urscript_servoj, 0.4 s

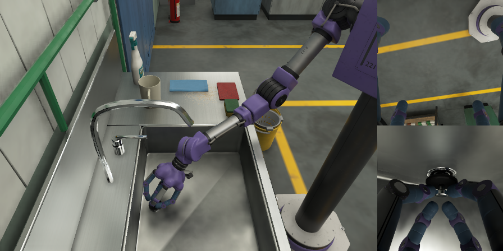R joints 35 5 43 17 -42 -36, 840 -321 718, 67 -2 -74, 55 69 47, 21, tips 0 -23 178, 26 3 178, 0 18 174, -18 0 174. L joints -2 137 118 -71 81 -93, 444 406 1193, 0 0 -100, 0 -100 0, 195, tips 0 110 179, 110 0 179, 0 -110 179, -110 0 179. Camera 1072 242 1674, -43 -60 -68, -82 58 1
servoj([0.6136, 0.0820, 0.7449, 0.2882, -0.7322, -0.6365]) # right
rq_move(227) # right
set_thumb([0.000, -0.023, 0.178]) # right
set_index([0.026, 0.003, 0.178]) # right
set_middle([0.000, 0.018, 0.174]) # right
set_ring([-0.018, 0.000, 0.174]) # right
servoj([-0.0323, 2.3844, 2.0611, -1.2339, 1.4094, -1.6173]) # left
rq_move(0) # left
set_thumb([0.000, 0.110, 0.179]) # left
set_index([0.110, 0.000, 0.179]) # left
set_middle([0.000, -0.110, 0.179]) # left
set_ring([-0.110, 0.000, 0.179]) # left

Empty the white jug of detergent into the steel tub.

servoj([0.6091, 0.0823, 0.7633, 0.2914, -0.7486, -0.6294]) # right
rq_move(202) # right
set_thumb([0.000, -0.031, 0.178]) # right
set_index([0.031, 0.000, 0.178]) # right
set_middle([0.000, 0.029, 0.178]) # right
set_ring([-0.029, 0.000, 0.178]) # right
